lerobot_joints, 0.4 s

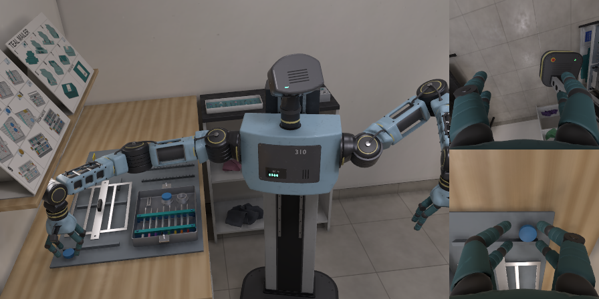R joints 68 79 -55 55 78 -98 48, 404 -666 48, 1 -3 -100, 27 -96 3, 39, tips 19 -28 131, 19 27 131, -19 28 131, -19 -28 131. L joints 50 134 -47 132 117 -80 96, 252 440 111, 0 0 -100, 0 -100 0, 112, tips 19 66 131, 19 -66 131, -19 -66 131, -19 66 131. Torso joints 603. Base. Camera 1302 47 980, -84 -18 -51, -17 98 -6
{"right_j1.pos": 67.8, "right_j2.pos": 79.4, "right_j3.pos": -54.6, "right_j4.pos": 55.2, "right_j5.pos": 77.6, "right_j6.pos": -97.5, "right_j7.pos": 47.8, "right_grip.pos": 35, "right_thumb_x.pos": 19.0, "right_thumb_y.pos": -27.7, "right_thumb_z.pos": 131.5, "right_index_x.pos": 18.6, "right_index_y.pos": 27.5, "right_index_z.pos": 131.4, "right_middle_x.pos": -18.6, "right_middle_y.pos": 27.9, "right_middle_z.pos": 131.4, "right_ring_x.pos": -18.6, "right_ring_y.pos": -27.7, "right_ring_z.pos": 131.1, "left_j1.pos": 50.0, "left_j2.pos": 134.1, "left_j3.pos": -47.2, "left_j4.pos": 132.2, "left_j5.pos": 117.4, "left_j6.pos": -80.4, "left_j7.pos": 96.1, "left_grip.pos": 100, "left_thumb_x.pos": 18.6, "left_thumb_y.pos": 66.1, "left_thumb_z.pos": 131.0, "left_index_x.pos": 18.6, "left_index_y.pos": -66.1, "left_index_z.pos": 131.0, "left_middle_x.pos": -18.6, "left_middle_y.pos": -66.1, "left_middle_z.pos": 131.0, "left_ring_x.pos": -18.6, "left_ring_y.pos": 66.1, "left_ring_z.pos": 131.0, "t1.pos": 603.2, "forward.pos": 0.0, "left.pos": 0.0, "turn_left.pos": 0.0}

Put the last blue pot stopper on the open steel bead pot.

{"right_j1.pos": 70.5, "right_j2.pos": 75.3, "right_j3.pos": -53.9, "right_j4.pos": 46.7, "right_j5.pos": 74.5, "right_j6.pos": -98.7, "right_j7.pos": 43.8, "right_grip.pos": 35, "right_thumb_x.pos": 19.1, "right_thumb_y.pos": -26.9, "right_thumb_z.pos": 131.5, "right_index_x.pos": 18.6, "right_index_y.pos": 26.9, "right_index_z.pos": 131.6, "right_middle_x.pos": -18.6, "right_middle_y.pos": 27.2, "right_middle_z.pos": 131.5, "right_ring_x.pos": -18.6, "right_ring_y.pos": -27.2, "right_ring_z.pos": 131.2, "left_j1.pos": 50.0, "left_j2.pos": 134.1, "left_j3.pos": -47.2, "left_j4.pos": 132.2, "left_j5.pos": 117.4, "left_j6.pos": -80.4, "left_j7.pos": 96.1, "left_grip.pos": 100, "left_thumb_x.pos": 18.6, "left_thumb_y.pos": 66.1, "left_thumb_z.pos": 131.0, "left_index_x.pos": 18.6, "left_index_y.pos": -66.1, "left_index_z.pos": 131.0, "left_middle_x.pos": -18.6, "left_middle_y.pos": -66.1, "left_middle_z.pos": 131.0, "left_ring_x.pos": -18.6, "left_ring_y.pos": 66.1, "left_ring_z.pos": 131.0, "t1.pos": 603.2, "forward.pos": 0.0, "left.pos": 0.0, "turn_left.pos": 0.0}
